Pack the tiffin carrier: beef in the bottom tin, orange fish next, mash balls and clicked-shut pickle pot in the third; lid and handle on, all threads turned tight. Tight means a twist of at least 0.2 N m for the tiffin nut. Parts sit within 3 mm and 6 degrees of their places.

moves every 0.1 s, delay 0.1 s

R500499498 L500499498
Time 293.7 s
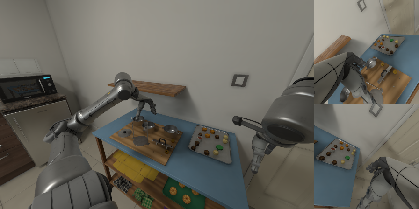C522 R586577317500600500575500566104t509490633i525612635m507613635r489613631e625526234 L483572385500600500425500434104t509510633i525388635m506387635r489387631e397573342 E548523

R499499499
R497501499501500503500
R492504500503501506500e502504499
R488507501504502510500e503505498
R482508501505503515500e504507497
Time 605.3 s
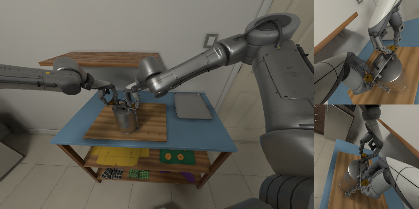C538 R469583358500600499420500560017t516533634i526566635m506567635r489546560e575508335 L435584366500600501444501417021t516468634i527429636m506432635r489453560e371506276 E486538

Rt499518494 Li499498500m501494500r500503507
Rt499518495 Li499501499m500498500r500503507
Rt499518495 Lt500500501r500501506
Rt499518495m500493497 L502498498i499501500m500501500r500500504
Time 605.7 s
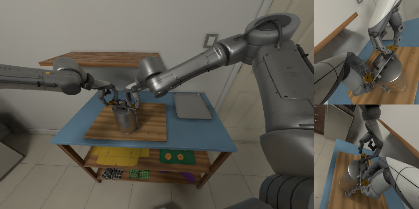C538 R469583358500600499420500560017t516533634i526566635m506567635r489546560e575508335 L435584366500600501444501417028t515472634i526427635m507427635r489457567e371506276 E486538

Rt499516495i499495498m500494497 L503497497499499500500t500499500r500500503
Rt499517495i498494498m500493497 L502496497499495500500
Rt499517495 L501496498500488500500
Rt499517494 L501497499500479500500
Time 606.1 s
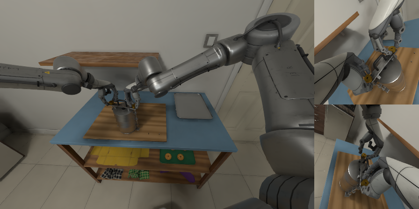C538 R469583358500600499420500560017t516533634i526566635m506567635r489546560e575508335 L435583365500600500448500414027t515471634i525428636m507428635r489457571e372506276 E486538

Rt499518494 L501499499500474500500
Rt498513496i500495499m500495498 L501501499500472500500
Rt498515495i499494498m500494497 L501501498501476500500
Rt499518494i499493497m500493497 L501500498501486500500e505500506
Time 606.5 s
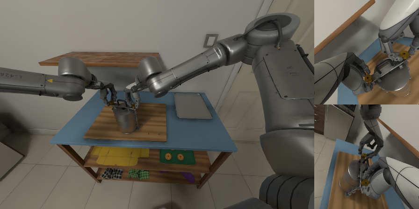C538 R469583358500600499420500560018t516533634i526566635m506567635r489546560e575508335 L436583365500600500482500402027t515471634i525428636m507428635r489457571e372506277 E486538

Rt499520493i498492497m500492496 L500500499
Rt499519494i499493498m500492497
Rt499520494i499492498
Rt498518494i499493498
Rt499520493i498492497
Rt499522493i498491497m500490496
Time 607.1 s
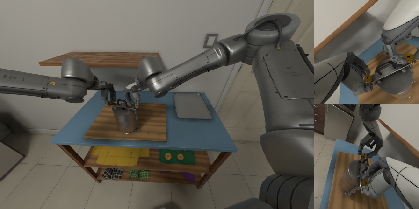C538 R469583358500600499420500560017t516533634i526566635m506567635r489546560e575508335 L436583365500600500490500401027t515471634i525428636m507428635r489457571e373505278 E486538

Rt499522492
Rt499522492 L500499498
Rt498520494i499492498m500492497 L500500498
Rt499521493i499491497m500491496
Rt499521493
Rt498518494i498493498m499492497
Rt498519494 Li500501500m500501500
Rt498519494 L501500499t501497500i500505500m500504500
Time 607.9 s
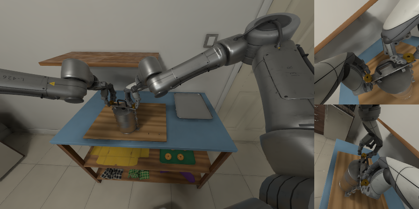C538 R469583358500600499420500560017t516533634i526566635m507567635r489546560e575508335 L435584365500600500490500401027t515471634i525428636m507428635r489457571e373506278 E486538

Rt498519494i499492497 L501501500t501496500m500505500
Rt498518494 L501501500499500500500i500501500m500499500
Rt498518494 Lt500497501m500498500
Rt498519494i499493498 L501499499t500498499i500503499m500503499
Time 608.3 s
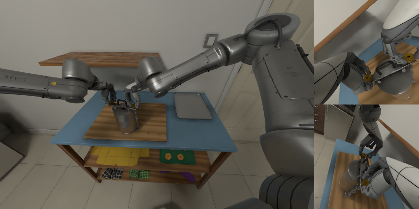C538 R469583358499600499420500560017t516533634i526566635m506567635r489546560e575508335 L436584365500600500490500401021t516468634i526431636m507430636r489457571e373506278 E486538

Rt498517494i499494498m500493497 Lt501482494i499512496m499512496r500500498
Rt497514496i499496499m500495498 Lt503468486i498519494m499518493r500500497
Rt498516495i498494498m500494497 Lt505462481i497521492m499520491r500500497
Rt498519494i498493498m500492497 L500498499501506500500t504463482i496519493r500500497
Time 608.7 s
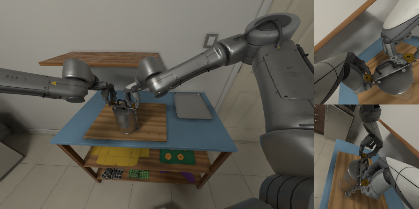C538 R469583358500600499420500560018t516533634i526566635m506567635r489546560e575508335 L436584365500600499490499401016t516465633i526434635m506432635r489457569e374506278 E486538

Rt498522493i498491497m500491496 L500498499501512500500t504462482i496519493r500500497
Rt498520493i499492497 L500498500500516500500t504463482r500500497
Rt498516495i499494498m500493497 L500498500500517500500t504463482i497520492r500500497
Rt497516495 L501498500500517500500t504463482r500499497
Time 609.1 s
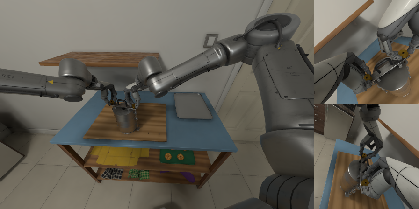C538 R469583358500600499420500560017t516533634i526566635m506567635r489546560e576508335 L436584365500600500473500404015t516464633i526433635m506432635r489457565e372506277 E486538

Rt497516495 L501498499500517500500t504464482m500519491r500499497e503495500
Rt498519494i499492498m500492497 L501498499500518500500t504464483m500520491
Rt498522492i498491497m500491496 L501498498500518500500t504464483i495521492r500499498
Rt498523492i498490497m500490496 L501499497500512500500t504464482m500519491
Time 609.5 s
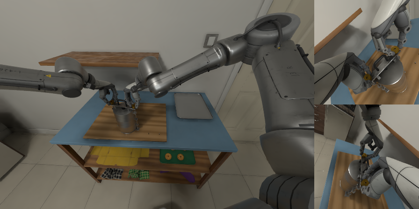C538 R469583357500600499420500560017t516533634i526566635m507567635r489546560e575508335 L436584365500600500450500413016t516464633i526432636m506432635r489456562e373505276 E486538

Rt498522492 Lt504464482i496523491r500499499
Rt498522493m500491496 L501499498499502501500t504464483r500498499
Rt498522493i499491497 Lt504464483
Rt498521493 Lt504464483
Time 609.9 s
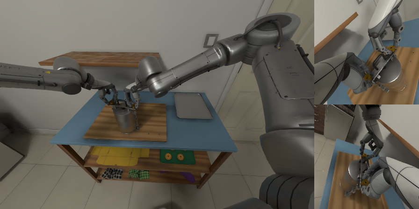C538 R469583357500600499420500560017t516533634i525566635m507567635r489546560e576508335 L435584365500600500444500417016t516464633i525432636m507432635r489454561e373505276 E486538

Rt498520493 Lt503464483
Rt498517494i498493497m499493497 Lt503469486i497520492m499516492
Rt499507498i499497499m500497499 Lt501486495i499509497m500507497
Rt500499500i500501500m501500500 Lt500501500i500499500m501500500
Rm500501500 Lm501499500
Ri500501500m500501500 Lt500501500i500499500
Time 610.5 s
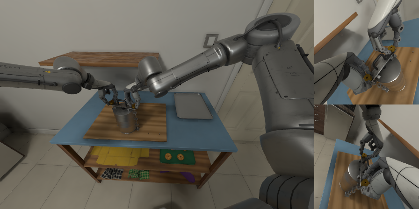C538 R469583358500600499420500560020t515531634i526567635m508568635r489546560e576508335 L435584365500600500444500417019t516466633i526431636m507430636r489453560e373505276 E486538

Rt500500499i500501500m500501500 Li500499500m500500499
Rt500498500i500502500m500502500 Lt500501500i500498500m500499500
Rt499495500i500506500m500506500r500499502 Lt499506500i500495500m500495500r500501502
Rr500499506 Lt499508500m500494499r500503506
Rt500498500r500499507 Lt499505500m500495499r500503507
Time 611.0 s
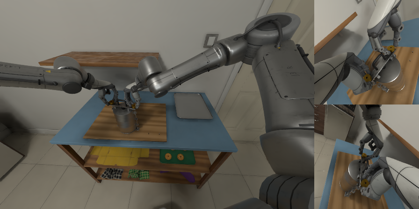C538 R469583358500600499420500560023t515530634i526569635m507570635r489546560e575508335 L435584365500600499444499417022t516467634i526429636m507428635r489453560e373505276 E486538

Ri500503500r500499506 Li500500499m500499500r500502507
R500499499i500503500r500499505 L501499499m500502501r500501505
R500498499m499500500r500499504 Lt500500501r500500504
Ri500504501r500499503 L500498499
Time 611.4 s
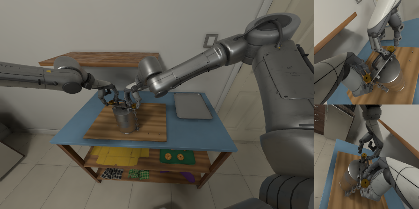C538 R469583358499600499420500560030t515527634i526572635m507575635r489544568e575508335 L436584365499600499444499417032t515473634i526426635m507424635r489457569e373505276 E486538

R500497499 L500497499
R500492499 L500492498
R500485499i500503501 L501485498
R501478498 L500478498
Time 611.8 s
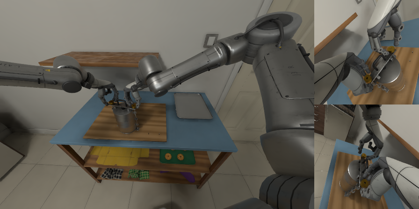C538 R469583358499600499420500560031t515527634i525574635m506575635r489543571e576507334 L436583365499600499444499417032t515473634i526426635m507425636r489456571e373504276 E486538

R503475498i500499500 L498474498e502491495
R511478497i500498499 L491478498e499494493
R521485495i500498499 L481485497e493499490
R533489493 L468489495e487505486
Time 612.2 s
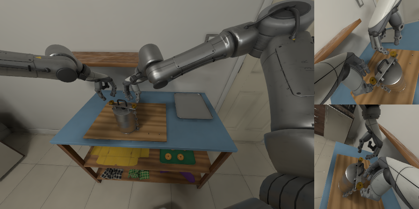C538 R470573357499600500420500560032t515527634i526575636m506575635r489543571e578502331 L434574365500600500444500417031t515473635i526426635m507425636r489456571e373501273 E486538

R544489491 L457488493e483507480
R549489490 L452488492e482509479
R548488489 L453488492e484509481
R539490491 L462490494e489507486
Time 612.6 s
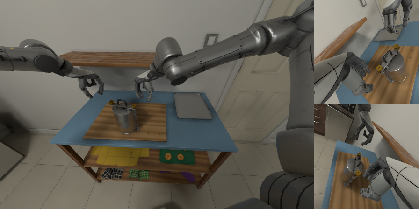C538 R486569354499600500420499560031t515527634i525575635m506575635r489543571e594500323 L418569363500600500444500417031t515473635i526426635m507425636r489456571e366503264 E486538

R527494494 L474493496e494505492
R514497498 L487496498e498503498
Le500501501
R501499499
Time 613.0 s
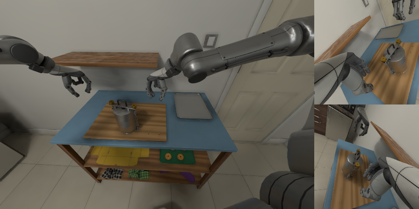C538 R498566352499600500420499560031t515527634i525575635m506575635r489543571e605500316 L406566361500600500444500417031t515473635i526426635m507425636r489456571e362505259 E486538

hold
hold
hold
hold
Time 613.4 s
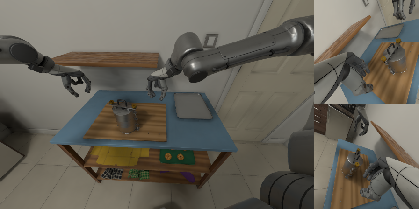C538 R499566352500600499420500560031t515527634i525575635m506575635r489543571e605500316 L406566361500600499444499417031t515473635i526426635m507425636r489456571e362505259 E486538

R500499499
hold
R500499499 L500499499
hold
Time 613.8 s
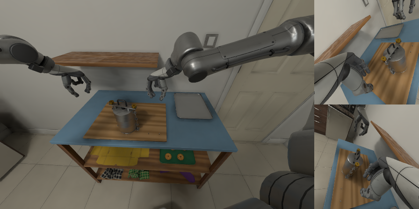C538 R498566352500600499420500560031t515527634i525575635m506575635r489543571e605500316 L406566361500600499444499417031t515473635i526426635m507425636r489456571e362505259 E486538

hold
hold
hold
hold
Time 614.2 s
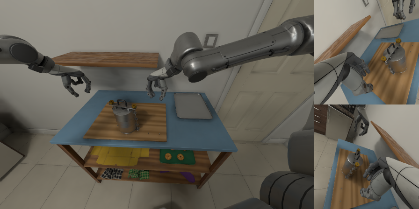C538 R498566352500600499420500560031t515527634i525575635m506575635r489543571e605500316 L405566361499600499444499417031t515473635i526426635m507425636r489456571e362505259 E486538

done
